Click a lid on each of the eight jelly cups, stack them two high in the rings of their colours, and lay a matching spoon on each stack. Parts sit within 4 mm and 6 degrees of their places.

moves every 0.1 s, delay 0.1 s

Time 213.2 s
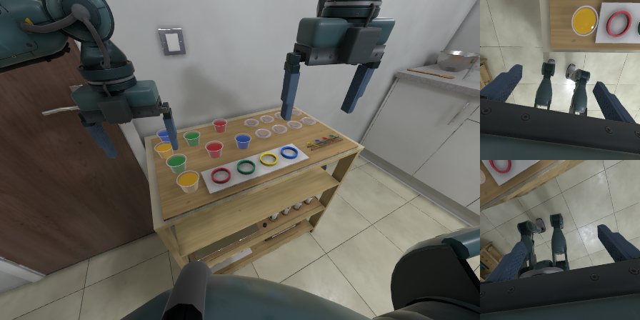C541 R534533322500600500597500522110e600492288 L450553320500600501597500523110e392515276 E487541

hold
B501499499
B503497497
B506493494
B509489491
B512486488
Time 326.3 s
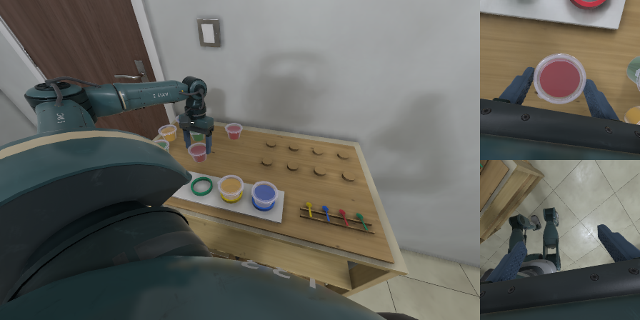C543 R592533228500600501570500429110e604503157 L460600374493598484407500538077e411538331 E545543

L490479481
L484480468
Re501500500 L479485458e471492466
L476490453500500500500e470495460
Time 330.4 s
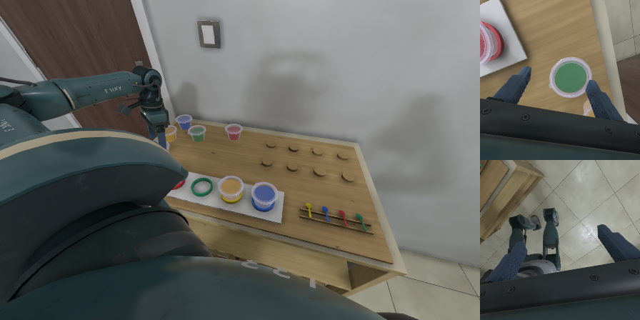C543 R592534228500600501570501429110e604504157 L423594377487598488437501577085e398533317 E545543

L497504505
L499501501500501500500
L500500500
hold
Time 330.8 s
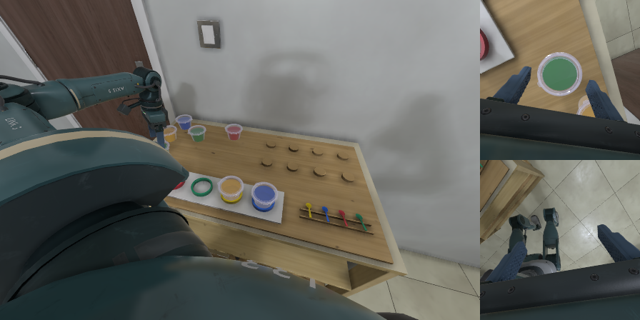C543 R592534228500600501570501429110e604504157 L422595379486598489439500579085e399533317 E545543

L500503500
L500510500
L500515500
L500515500
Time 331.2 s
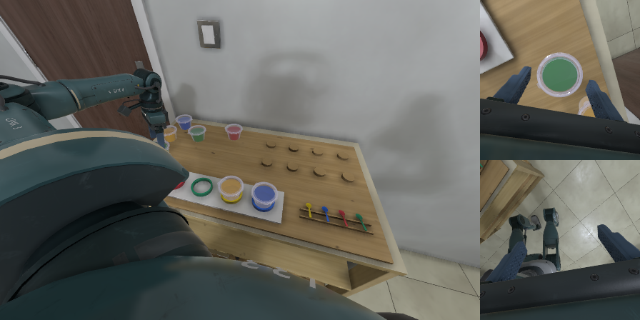C543 R592534228500600501570501429110e604504157 L422598379486598489439500579085e399533318 E545543

L500511500
hold
L500501500
hold
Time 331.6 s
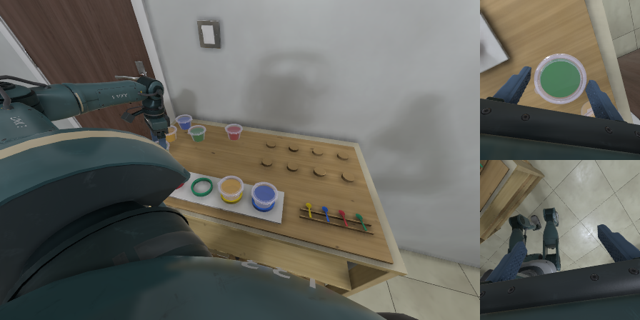C543 R592534228500600501570501429110e604504157 L422602379486598489439500579085e399534318 E545543

hold
L500500500500500500497
hold
L500500500500500500497
hold
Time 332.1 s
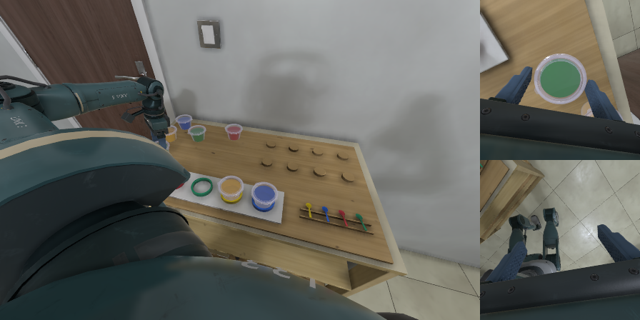C543 R592534228500600501570501429110e604504157 L422602379486598489439500579080e399534318 E545543

L500500500500500500497
hold
L500500500500500500497
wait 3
L500496500
L500487500
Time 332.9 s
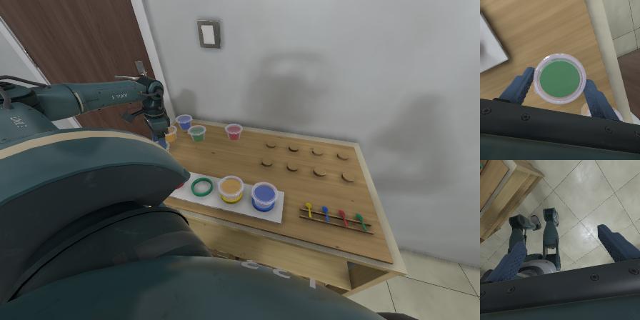C543 R592534228500600501570501429110e604504157 L422602379486598489439500579077e399533318 E545543

L503476498e497502496
L508464493e496502494
L517462486
L529472474
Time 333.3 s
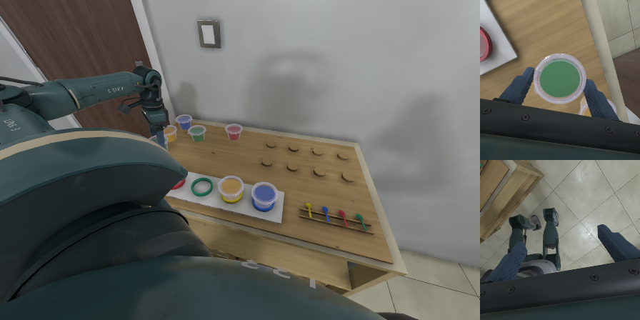C543 R592534228500600501570500429110e604504157 L425590377487599490439500579076e398534316 E545543

L539484466
L543492461
L544497460500499500500e500504501
L544499460
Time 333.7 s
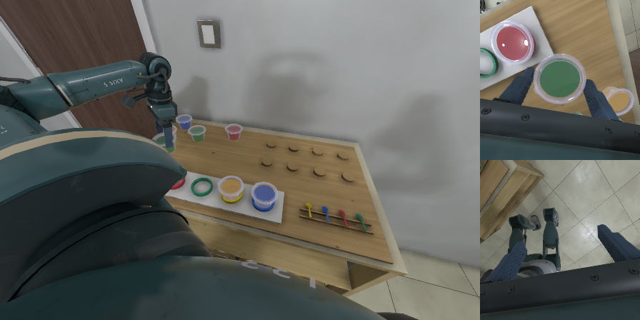C543 R592534228500600501570500429110e604504157 L441583362486598490439499579076e397534314 E545543

L545499460
L545500460
L542504462499500499500
L534514468
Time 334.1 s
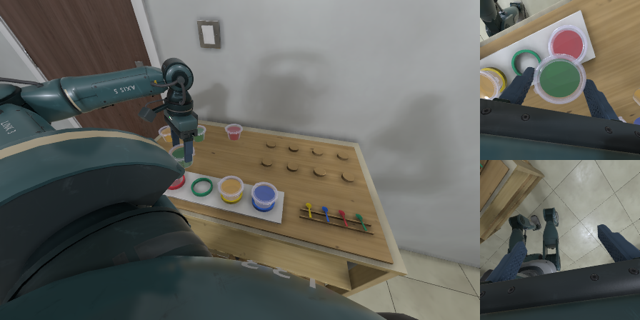C543 R592534228500600501570500429110e604504157 L460583345486598490439499579076e401535320 E545543

L525521477
L513522488
L505516496
L501508500
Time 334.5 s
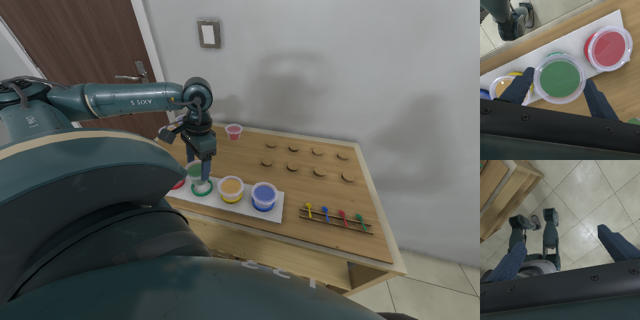C543 R592534228500600501570500429110e604504157 L469591336486598490439500579076e404535324 E545543

hold
L500500500
hold
L500502500
L499508500
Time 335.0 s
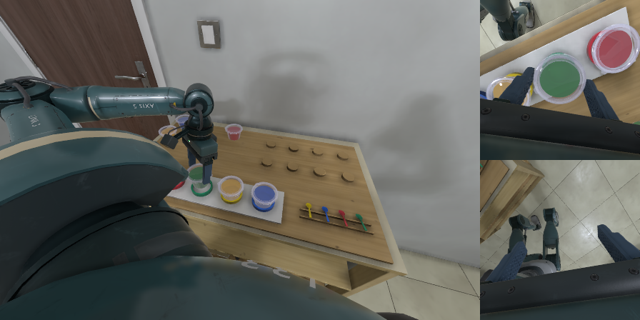C543 R592534228500600501570501429110e604504157 L469593336486598489439500579076e404535324 E545543

L499513500
L499512499
L500510500
L500509500
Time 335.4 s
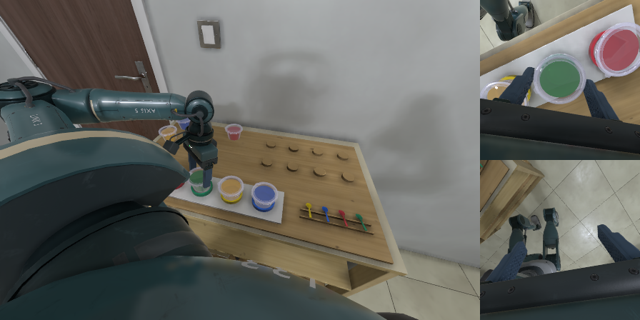C543 R592534228500600501570501429110e604504157 L469598336486598489439500579076e404535325 E545543

L500507500
L500504500
hold
hold
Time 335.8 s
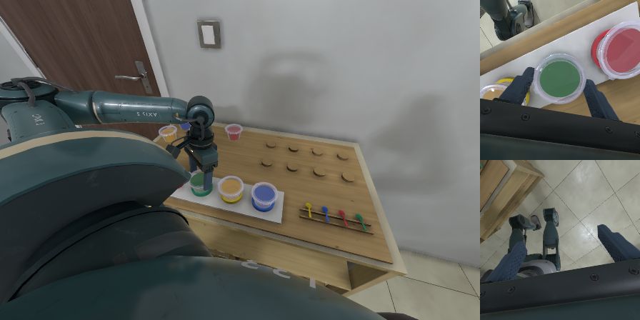C543 R592534228500600501570501429110e604504157 L469600337486598489439500579076e404535325 E545543

L500500500
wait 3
L500500500500500500509
hold
hold
